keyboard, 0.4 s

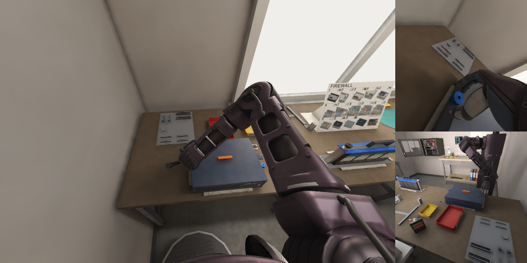R -45 568 328, 0 100 0, -9 0 100, 38, tips 12 14 104, 20 64 105, 5 64 105, -9 34 56, -18 33 48. Base. Head -12 48. Camera 669, 0 74 67, 100 0 0

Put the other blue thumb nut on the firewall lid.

> d29 r35 w3 z10 thumb 0 -3 0 index 0 3 0 middle 0 3 0 little 0 0 1
